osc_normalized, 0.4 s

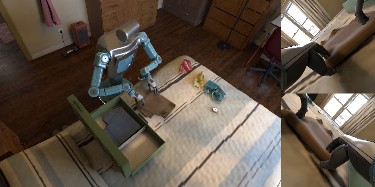R 547 -151 25, 24 8 -97, 93 28 25, 47, tips 15 16 124, 21 78 125, 4 78 125. L 534 45 25, 26 0 -97, -97 0 -26, 48, tips 15 -15 124, 21 -78 126, 4 -78 125. Base. Camera 1154 -902 1409, -39 48 -79, 71 70 7

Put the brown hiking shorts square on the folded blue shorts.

[0.004, 0.004, -0.013, 0.000, 0.000, 0.000, 0.02, 0.000, 0.000, 0.000, 0.000, 0.000, 0.000, 0.000, 0.000, 0.000, 0.004, -0.005, -0.012, 0.000, 0.000, 0.000, -0.01, 0.000, 0.000, 0.000, 0.000, 0.000, 0.000, 0.006, -0.006, 0.002, 0.000, 0.000, 0.000]
